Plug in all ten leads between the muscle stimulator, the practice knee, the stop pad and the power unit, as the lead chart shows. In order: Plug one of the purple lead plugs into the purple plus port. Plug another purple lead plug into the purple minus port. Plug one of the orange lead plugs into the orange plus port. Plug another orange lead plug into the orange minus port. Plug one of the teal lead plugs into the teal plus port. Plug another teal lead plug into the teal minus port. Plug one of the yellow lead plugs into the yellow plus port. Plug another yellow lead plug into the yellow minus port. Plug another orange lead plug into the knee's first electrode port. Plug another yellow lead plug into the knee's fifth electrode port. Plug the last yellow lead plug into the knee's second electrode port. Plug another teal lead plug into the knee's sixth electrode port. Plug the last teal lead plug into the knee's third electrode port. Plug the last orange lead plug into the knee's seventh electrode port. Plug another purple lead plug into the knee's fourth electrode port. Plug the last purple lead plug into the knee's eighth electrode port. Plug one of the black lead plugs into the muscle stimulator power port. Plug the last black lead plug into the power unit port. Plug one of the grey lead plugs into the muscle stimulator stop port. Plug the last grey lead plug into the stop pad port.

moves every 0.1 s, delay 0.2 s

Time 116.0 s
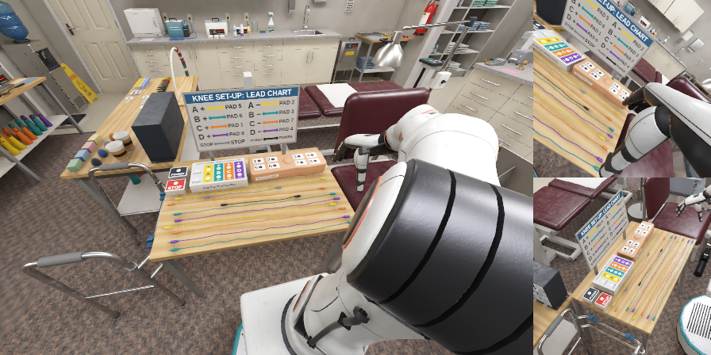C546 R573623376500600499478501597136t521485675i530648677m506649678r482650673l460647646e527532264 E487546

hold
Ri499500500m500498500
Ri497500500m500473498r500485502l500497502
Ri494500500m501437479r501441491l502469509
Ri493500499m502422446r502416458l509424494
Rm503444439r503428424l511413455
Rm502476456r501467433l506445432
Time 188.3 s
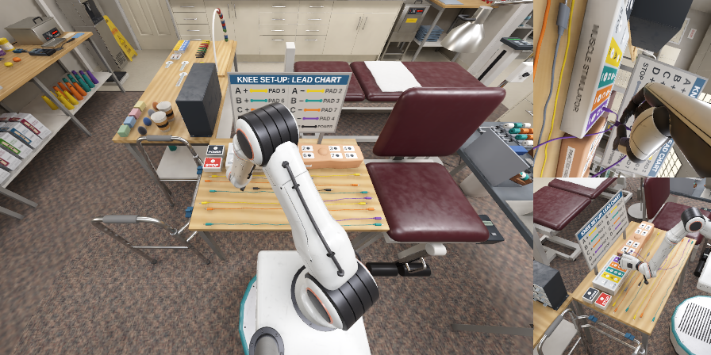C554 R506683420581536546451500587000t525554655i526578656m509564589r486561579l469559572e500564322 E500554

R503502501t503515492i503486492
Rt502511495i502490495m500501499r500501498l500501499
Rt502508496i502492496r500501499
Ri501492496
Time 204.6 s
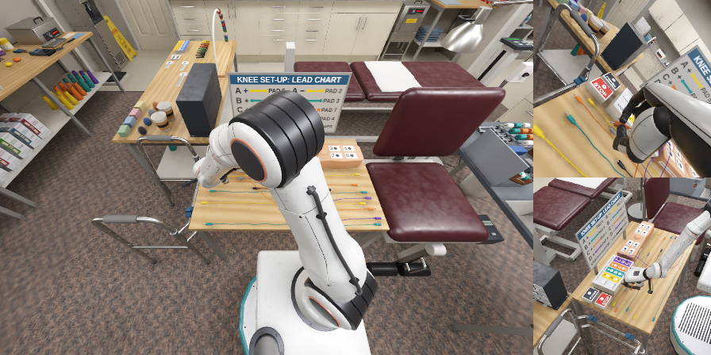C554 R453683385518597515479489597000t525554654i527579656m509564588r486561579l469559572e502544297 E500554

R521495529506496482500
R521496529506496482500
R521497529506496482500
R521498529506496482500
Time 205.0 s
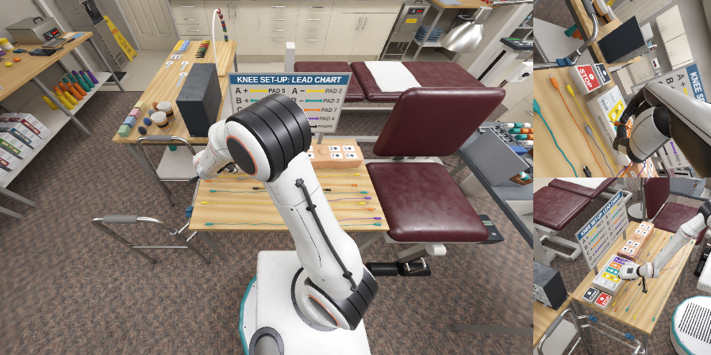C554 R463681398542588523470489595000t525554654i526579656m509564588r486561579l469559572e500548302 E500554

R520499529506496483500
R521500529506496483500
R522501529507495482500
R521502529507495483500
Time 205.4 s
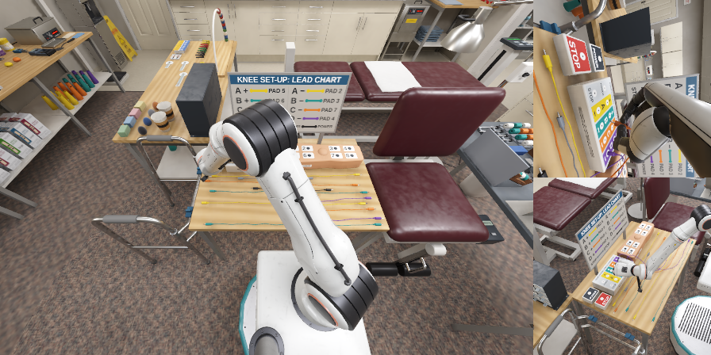C554 R473679412562572532462492592000t525554654i526579656m509564588r486561579l469559572e496555309 E500554

R521502529506495483500
R523504530506495483500
R525507531506496484500
R526510531505496486500
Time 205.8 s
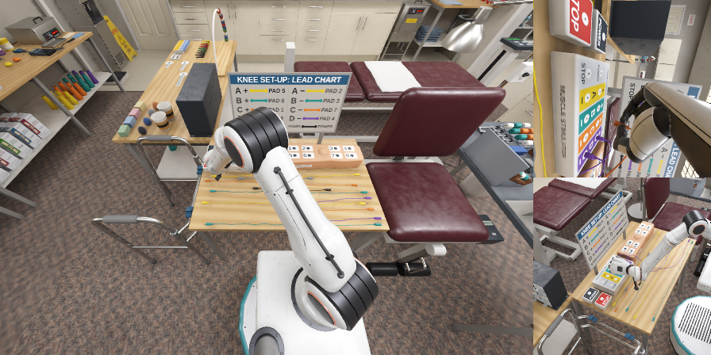C554 R483679426576551541455496589000t525554654i526579656m509564588r486561579l469559572e494563317 E500554

R524513525503497491500
R519513517502498496500
R513511510
R508508505
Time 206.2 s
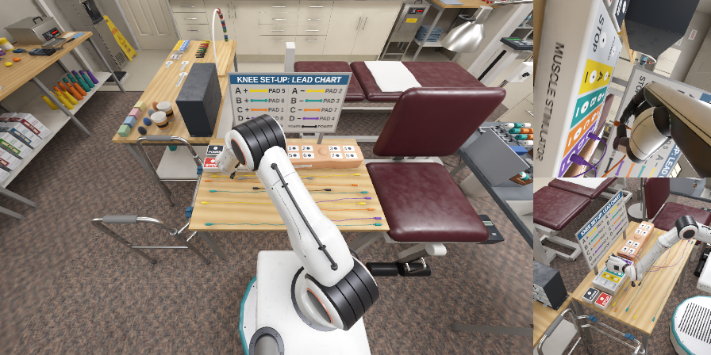C555 R494684438582535546451500587000t525554654i526579656m509564588r486561579l469559572e495574326 E500554

R504503501t503518490i504483490
Rt502514493i503487493
R500499499t501509495i502491495m500501499r500501499l500501499
Rt501508496i501492496m500500499
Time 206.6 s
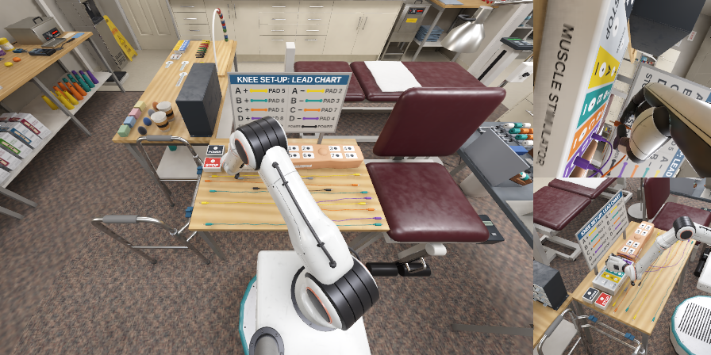C555 R497687440582534547451500587000t525554654i526579656m509564588r486561579l469559572e496577329 E500554

Ri501492496l501500500
Rm500499501l501499501
hold
hold
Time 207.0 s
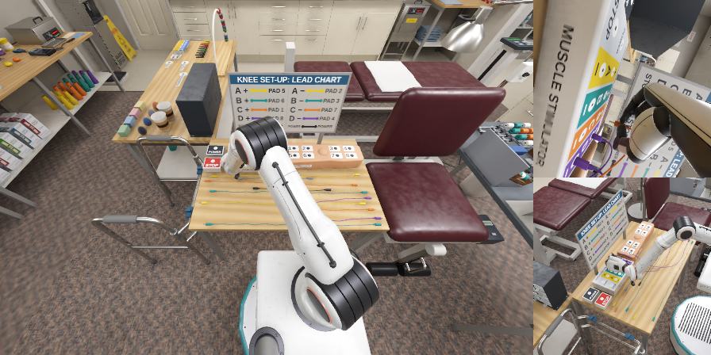C554 R497687440581534547450499587000t525554654i526579656m509564588r486562578l468560571e496577329 E500554

R501505498501500502500
R501510498501500503500r500500501
R502511498501500503500t502509495i502491495
R501508499501499503500t501508496i501492496
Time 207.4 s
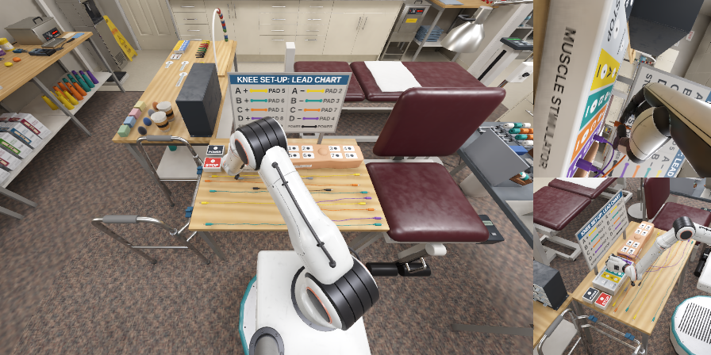C554 R497688440581535547450498587000t525554654i526579656m509564589r486562578l469559572e496578329 E500554

R501507498501499502500
R501507498
R501507499
R501506499
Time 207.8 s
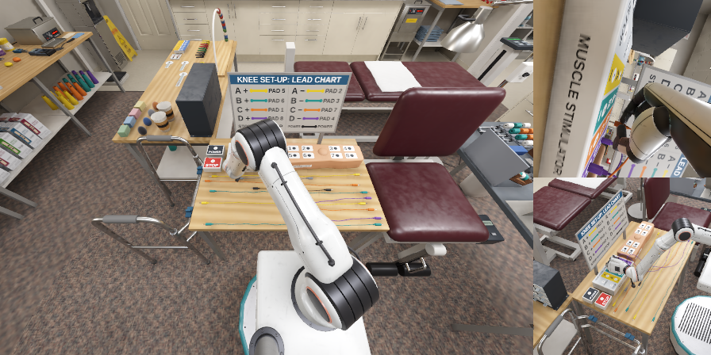C554 R497692440579537548450495586000t525554654i526579656m509564589r486562579l469559572e496580330 E500554

hold
R501501499t502509495i502491495
Rt502511494i502489494
Rt502513493i503488493
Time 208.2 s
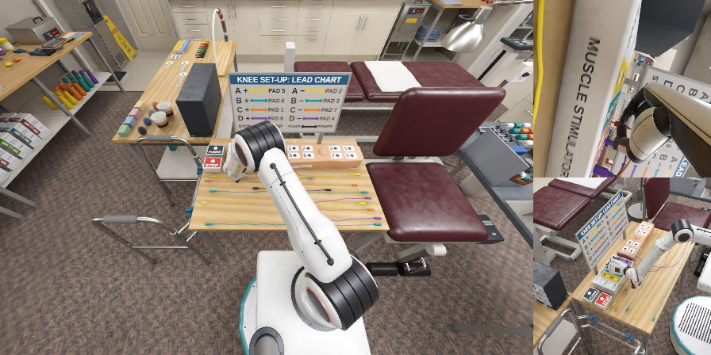C554 R497695440579537548450495586000t525554654i526579656m509564589r486562579l469559572e495582331 E500554

Rt502516492i503486492
Rt502518491i503484490
R501502498t503519490i503482489
R501502498
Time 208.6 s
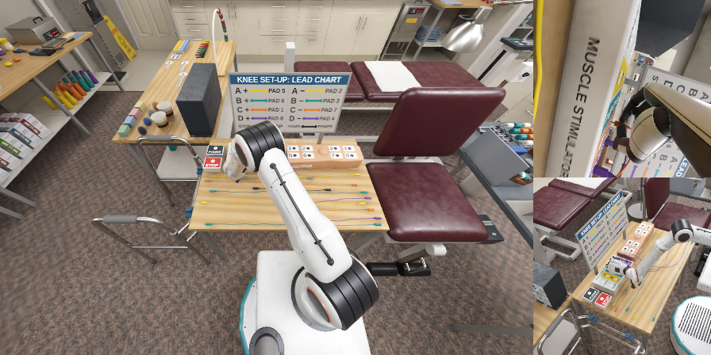C554 R497695440579537548450495586000t525554654i527579656m509564589r486562579l469559572e495582331 E500554

R502503498
R502504499
R502504498
hold
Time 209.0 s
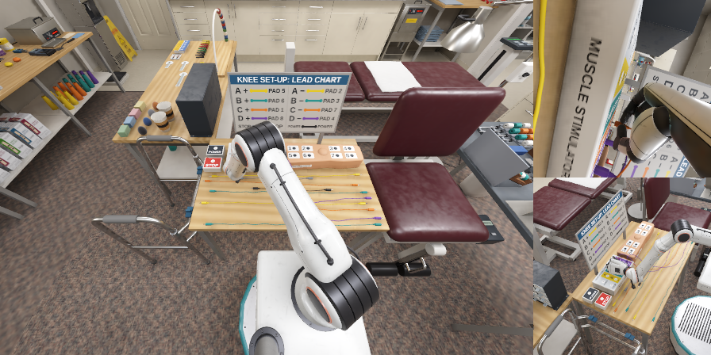C554 R497695440579537548450495586000t525554654i526579656m509564589r486562579l469559572e495582331 E500554

hold
Rt503517491i503484490
Rt501508496i501492496
Rt500499500i500500501
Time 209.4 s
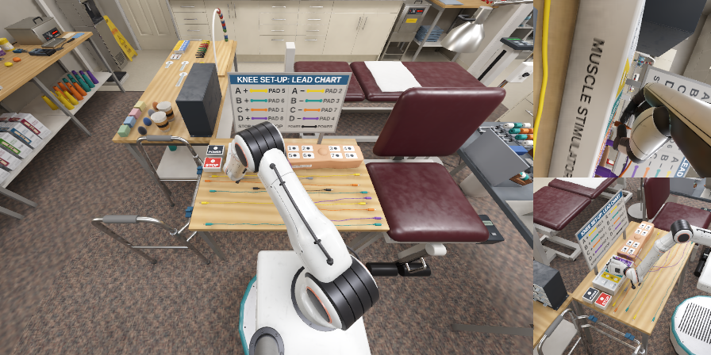C554 R497696440579537548450495586000t525554654i526579656m509564589r486562579l469559572e495583331 E500554

Ri500501500
Rt500498500i500502500
Rt500497500i500502499
Rt500496500i499504500
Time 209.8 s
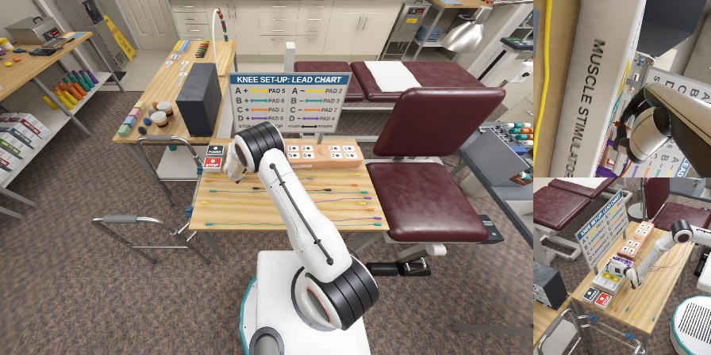C554 R497696440579537548450495586000t524553654i526581657m509564589r486562579l469559572e495583331 E500554

R501499499i499504500
hold
Rt500499500m500499505r500498503l501498503
Rm500499508r500498504l500498505
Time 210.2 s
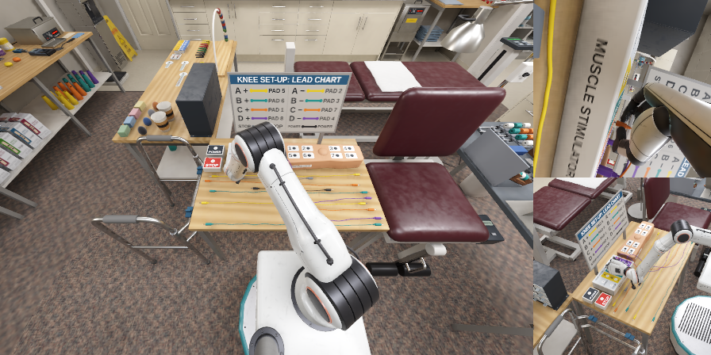C554 R497696439579537548450495586003t524549654i525585657m509564589r486562579l469559572e495583331 E500554

R501494501t500499500m500499508r500497509l501497508
R501489503500499501500m499500509r500499506l501498507
R501486503500499502500m500500503r500499503l501500504
R501487501500499502500m500500503r500500503l501500502
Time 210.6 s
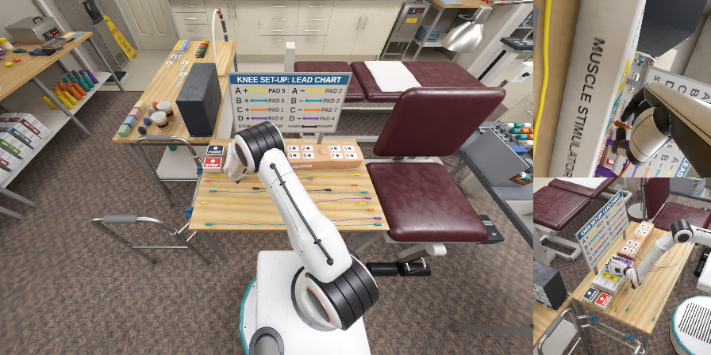C554 R497695440579537549449495586004t524548654i525586657m509562597r486559586l469556579e495582331 E500554

R501490500m500500503l501500503
Rr500500503
Rm500500503r500500503l500500502
Rm500500503l500500501
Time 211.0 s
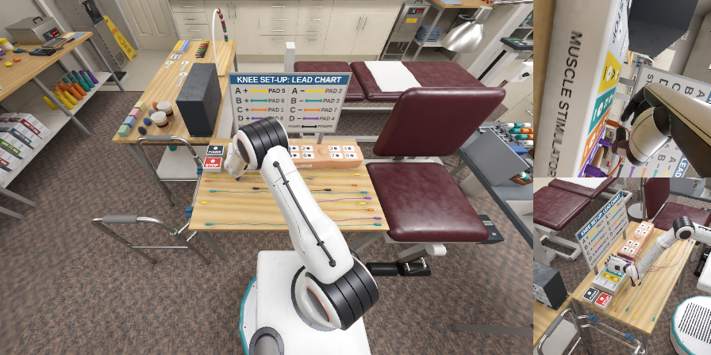C554 R497691441578539549448494585005t524548654i525586657m509562602r486558590l470556583e497578330 E500554

Ri500499500r500499502
R501498499t500504501i501495500
R501498498r500499501
Rt500504500i501495500
R501498499t500504500i500495500
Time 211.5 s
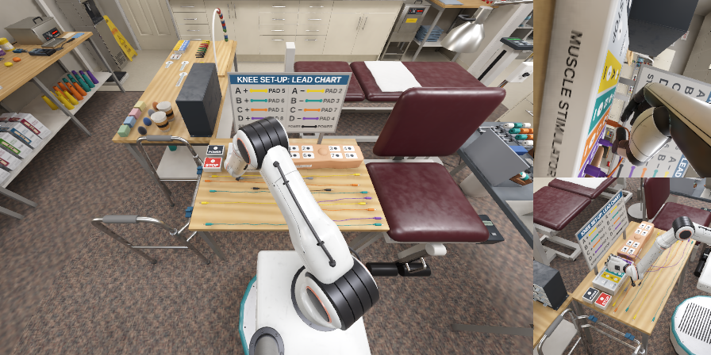C554 R497691441578539549448494586003t524549654i525585657m509562605r486558593l470556584e497578330 E500554

Ri500495500
Rt500503500i500495500
Rt500504500i501495500
R501500499t500504500
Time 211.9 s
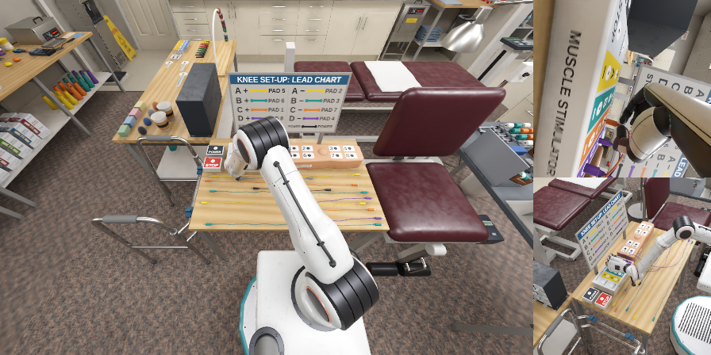C554 R497691441578539549448494585000t524554655i526579657m509562605r486557594l470556584e497578330 E500554

R501502499t501504498i501495498r500500499
R500504498t501505497i501494497m500500498r500500498l501500498
R500506497m500500497r500500497
R501508497m500500497r500500497l500500497
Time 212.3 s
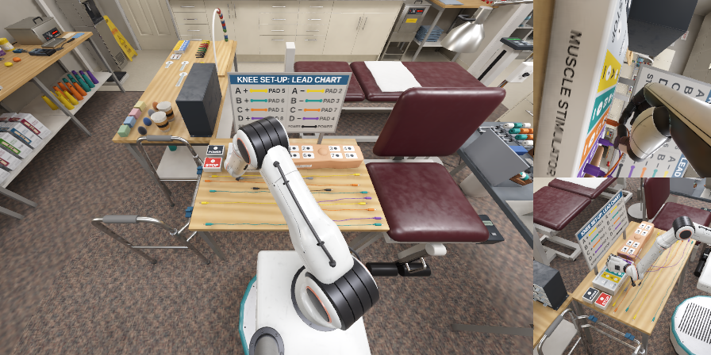C554 R497691441578539549448494586000t524556656i527576658m509562605r486557594l470556584e497578330 E500554

R502510496i501494497m500500497
R502511494t502506497r500501498l500501498
R503512494
R504509498t501507497i501492496m500500498r499501498l501501498
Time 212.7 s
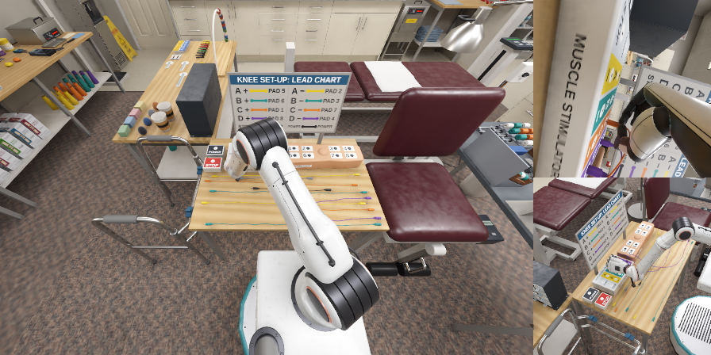C554 R496692441578539550448494585000t523556655i527576657m509562602r486557590l470556582e496579331 E500554

hold
R503508497t502508496i502491495m500500498r500500498
R503508496
Rt502509496i502490495m500500498r500501498l500500499
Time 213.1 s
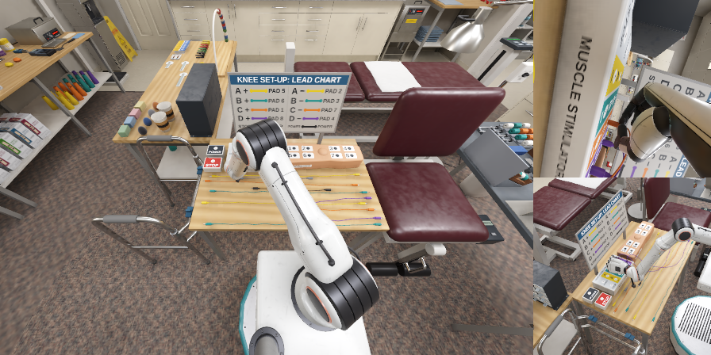C554 R496693441577539550448493585000t523556655i526576657m509562599r486558588l470557579e496580331 E500554

hold
Rt502510495i502489494m500500498l500500499
Rt502511495i502488494r500500499l501500499
R503505498t502508496i502491495m499500500r499500500l501500500
R502500499t502501498i501499497m499500503r500500503l500500502
R496495496t501495500i499506499m500498506r500499507l500499506
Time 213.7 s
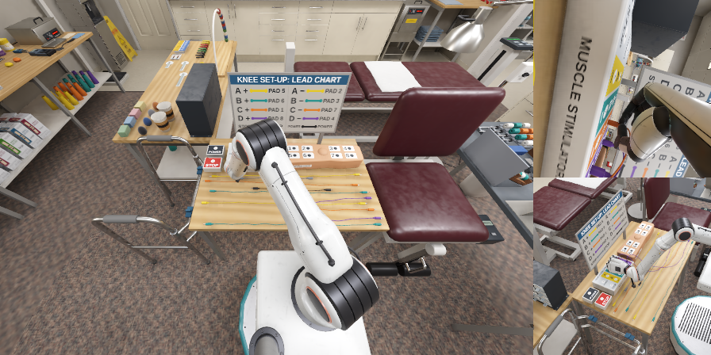C554 R496693440577539550448493585000t523556655i526576657m510562597r486559586l469557578e496580331 E500554

R487491490t501493500i499508499m500498506r500499507
R475487483501502503500t500493501i499508501m500499505r500498504l501498504
R469486479503505507500r500499502l501499502
R470489479504509510500t500499500i500501500m500501502r500500501
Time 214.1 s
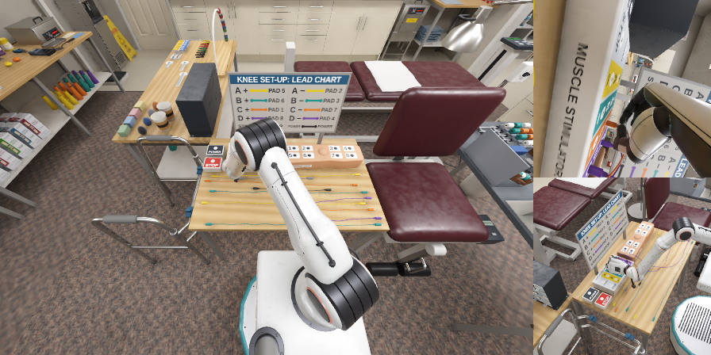C555 R495692439578539549448494586000t525554654i526579656m509561601r486558591l469556582e495578329 E500554

R476493483504511512500
R480495487504511512500m500501501
R482495487505512513500
R483496487505512513500
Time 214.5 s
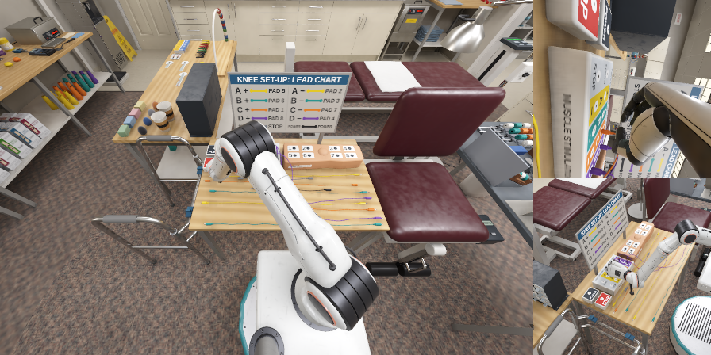C554 R481688430576548543460483590002t525549655i526584657m509561605r486557594l470555585e489576323 E500554

R483497488505511513500
R483498488505511513500
R484498487505511513500
R484498487505511513500
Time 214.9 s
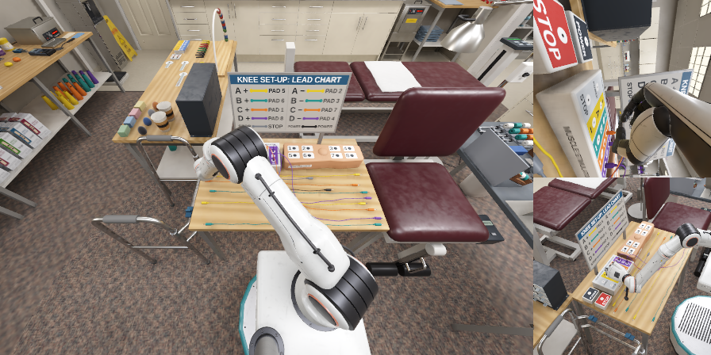C554 R473687424572560535480470593003t525549655i526584657m509561605r486557594l470555585e484577320 E500554

R483498487504511513500
R483498488504512513500
R484498488504511512500
R483498487505511513500
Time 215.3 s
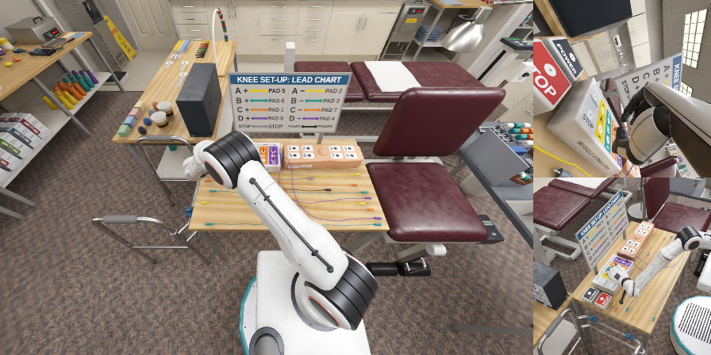C554 R465687419563572529503461592003t525549655i526584657m509561605r486557594l470555585e481578317 E500554

R484498487505511513500
R484499487504511513500
R484500487504511513500
R484499488504511513500
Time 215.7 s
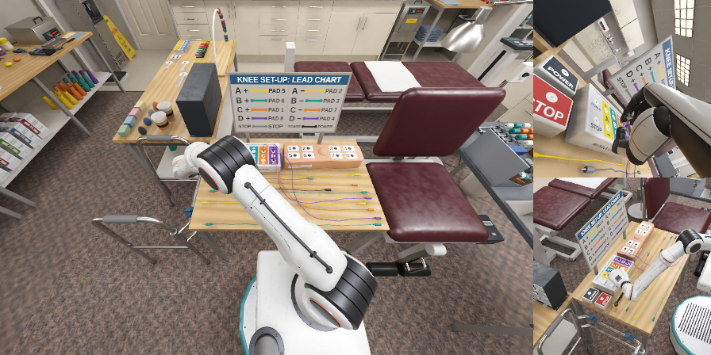C554 R457687413552582525527457586003t525549655i526584657m509561605r486557594l470555585e478579315 E500554

R484500487504511513500
R484500487505511513500
R484500487504511513500
R483500488504511513500
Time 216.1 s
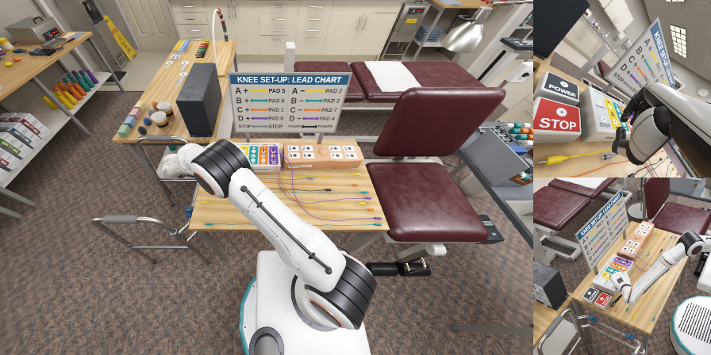C554 R448688408538589523549459577002t525549655i526584657m509561605r486557594l470555585e476580312 E500554

R483501487504511513500
R484502487504511513500
R484502487504511513500
R484503487504511513500
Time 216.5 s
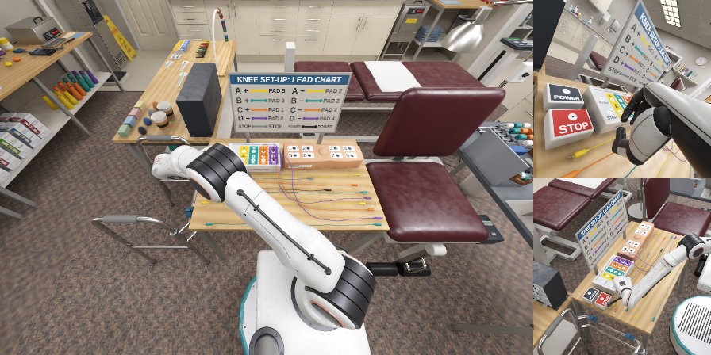C554 R440689403524594525569466564003t525549655i526584657m509561605r486557594l470555585e474581310 E500554

R484503487505511513500
R485504487505510513500
R484506487504510514500
R484508487504511513500
